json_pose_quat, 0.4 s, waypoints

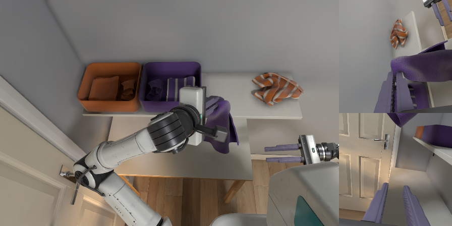R 404 -94 1030, 1 97 -24, 100 -1 0, 32. L 423 147 1379, 68 -41 -61, -67 0 -74, 5. Base. Camera 61 202 1923, 51 11 -86, 6 -99 -8
{"right": {"position": [0.404, -0.094, 1.030], "rotation": [0.433, -0.559, -0.555, -0.437], "gripper": 0.032}, "left": {"position": [0.423, 0.147, 1.379], "rotation": [0.146, -0.573, 0.692, -0.415], "gripper": 0.005}, "base": [0.000, 0.000, 0.000]}

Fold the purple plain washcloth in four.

{"right": {"position": [0.405, -0.094, 1.030]}, "left": {"position": [0.412, 0.148, 1.382], "rotation": [0.144, -0.573, 0.693, -0.414], "gripper": 0.006}}
